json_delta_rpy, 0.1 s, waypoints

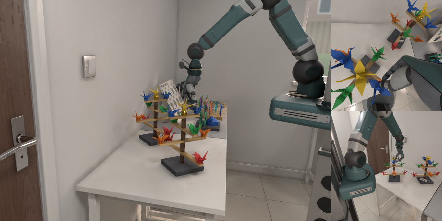R 435 272 269, -53 27 -80, 72 -36 -60, 0, tips 15 38 125, 17 56 126, 7 44 70. Base. Camera -158 1197 506, 61 -76 -23, -77 -64 3

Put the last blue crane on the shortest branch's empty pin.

{"arm": {"position": {"x": -0.1, "y": 0.1, "z": 0.0}, "rotation": {"roll": 0.0, "pitch": 0.2, "yaw": -0.5}, "thumb": {"thumb_x": 0.5, "thumb_y": 2.0, "thumb_z": -0.5}, "index": {"index_x": 0.0, "index_y": -1.5, "index_z": -0.5}, "middle": {"middle_x": 0.0, "middle_y": 0.0, "middle_z": 0.5}}}
